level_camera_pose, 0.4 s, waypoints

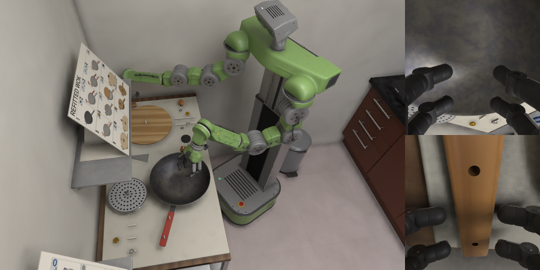R -491 1307 1273, -37 92 -12, 30 0 -95, 43, tips 18 -30 131, 18 29 130, -18 29 130, -18 -29 130. L -47 1170 723, -29 92 -26, 66 0 -75, 39, tips 18 27 147, 18 -28 147, -18 -27 146, -18 27 147. Base. Camera 1327, 2 78 63, 100 -2 0
R377827568463592488530500405043t500500500i500500500m500500500r500500500 L488793431471592474566500425039t500500500i500500500m500500500r500500500 B500500500

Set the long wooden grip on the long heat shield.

R377827568463592488530500405029t500510500i500492500m500492500r500508500 Li500499500
